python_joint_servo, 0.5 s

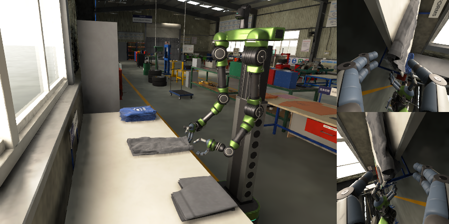R joints 24 -16 58 118 -89 39, 371 -113 30, 66 64 -38, -28 -26 -92, 89, tips 0 -54 146, 12 52 147, -12 52 147. L joints 11 -16 57 129 -83 32, 373 83 25, 67 -64 -38, 28 -26 92, 65, tips 0 42 146, 12 -40 147, -12 -41 147. Torso joints 758. Base. Camera 1069 1465 746, -30 -91 -28, -95 31 3
right.servo_j([0.416, -0.282, 1.019, 2.061, -1.548, 0.678])
right.gripper.move(0.089)
right.move_thumb(0.000, -0.054, 0.146)
right.move_index(0.012, 0.052, 0.147)
right.move_middle(-0.012, 0.052, 0.147)
left.servo_j([0.187, -0.280, 0.987, 2.246, -1.441, 0.566])
left.gripper.move(0.065)
left.move_thumb(0.000, 0.042, 0.146)
left.move_index(0.012, -0.040, 0.147)
left.move_middle(-0.012, -0.041, 0.147)
torso.move(0.758)
base.move(0.000, 0.000, 0.000)

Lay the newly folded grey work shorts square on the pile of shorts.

right.servo_j([0.201, -0.232, 0.936, 2.229, -1.445, 0.574])
right.gripper.move(0.090)
right.move_index(0.012, 0.053, 0.147)
right.move_middle(-0.012, 0.053, 0.147)
left.servo_j([0.033, -0.219, 0.901, 2.376, -1.384, 0.481])
left.gripper.move(0.066)
left.move_thumb(0.000, 0.041, 0.146)
left.move_middle(-0.012, -0.040, 0.147)
